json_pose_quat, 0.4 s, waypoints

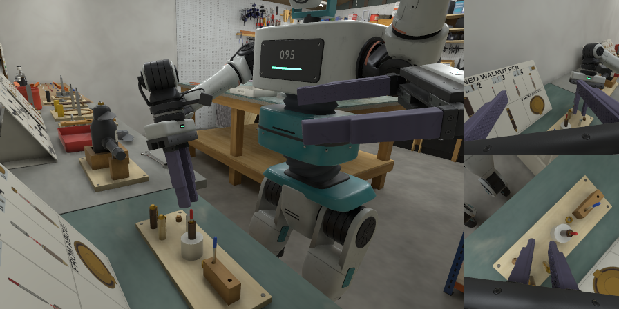R 445 34 101, -7 31 -95, 80 58 13, 26. L 420 300 329, 67 -72 -18, -71 -69 14, 128. Base. Camera 702 522 385, -57 -76 -32, -80 59 4
{"right": {"position": [0.445, 0.034, 0.101], "rotation": [0.099, -0.441, -0.883, -0.124], "gripper": 0.026}, "left": {"position": [0.420, 0.300, 0.329], "rotation": [0.299, 0.723, -0.255, 0.568], "gripper": 0.128}, "base": [0.000, 0.000, 0.000]}

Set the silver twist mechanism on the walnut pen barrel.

{"right": {"position": [0.438, 0.019, 0.077], "rotation": [0.001, -0.287, -0.958, 0.001]}}
